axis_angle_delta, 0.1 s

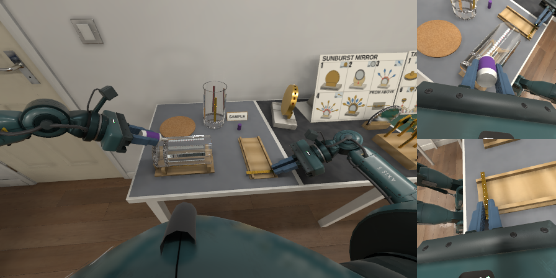R 360 -285 29, 6 82 -57, 100 -6 1, 9. L 439 113 159, 31 -69 -65, -91 -41 0, 31. Base. Head -8 45. Camera 109 -11 463, 70 -10 -71, -14 -99 0

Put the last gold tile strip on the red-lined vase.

right rotation: -0.96 -0.11 -0.26 0.2; gripper: 0.7
left position: 0.0 0.1 0.1; gripper: 2.6
base: 0.0 0.0 0.0
head: 0.1 -0.1
